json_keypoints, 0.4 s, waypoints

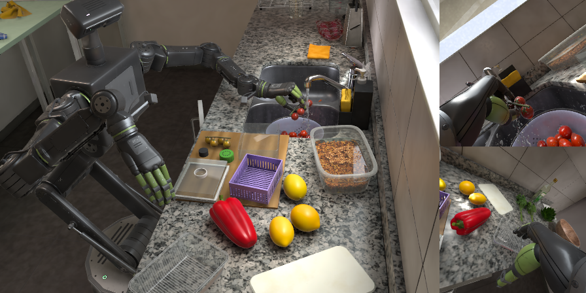R 464 -416 186, 0 0 -100, 91 -42 0, 96, tips 15 -12 123, 21 106 124, 4 106 125, -13 107 122, -28 104 102. L 648 267 33, 75 -4 -67, -66 4 -75, 5, tips 15 -32 124, 16 -59 125, 7 -44 66, -10 -42 58, -21 -41 52. Base. Camera 969 -1084 859, -36 74 -58, 92 38 -8
{"right": {"points": [463.3, -416.3, 306.3, 410.9, -391.5, 186.2, 516.2, -440.0, 186.3], "thumb": [14.9, -12.0, 123.1], "index": [21.1, 105.6, 124.2], "middle": [3.9, 106.3, 125.3], "ring": [-12.5, 106.7, 121.6], "little": [-28.1, 104.4, 102.2]}, "left": {"points": [558.7, 271.8, 112.6, 639.9, 267.6, 23.6, 656.3, 266.6, 42.0], "thumb": [15.3, -31.6, 124.3], "index": [15.8, -58.7, 125.4], "middle": [6.5, -44.0, 65.8], "ring": [-9.6, -41.5, 58.1], "little": [-21.2, -41.1, 52.4]}, "base": [0.0, 0.0, 0.000]}

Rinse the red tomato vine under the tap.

{"right": {"points": [463.0, -416.1, 306.4, 410.7, -391.4, 186.3, 516.0, -439.9, 186.4]}, "left": {"points": [558.6, 271.6, 112.8, 641.4, 267.4, 25.5, 654.7, 266.6, 40.4], "thumb": [16.1, -38.4, 122.6], "index": [16.5, -52.1, 123.6], "middle": [6.5, -43.9, 65.6], "ring": [-9.7, -41.7, 57.9], "little": [-20.9, -41.1, 52.4]}, "base": [-0.1, -0.1, 0.000]}
